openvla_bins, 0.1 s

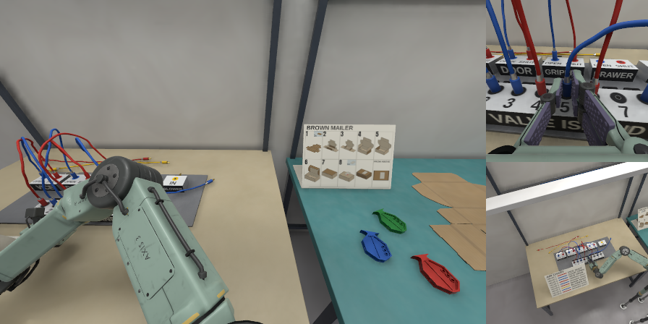R -542 143 577, -7 -41 91, 100 -4 5, 13. Base. Camera 517, 0 -82 -57

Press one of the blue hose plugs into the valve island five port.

128 125 126 128 128 128 0 128 128 128
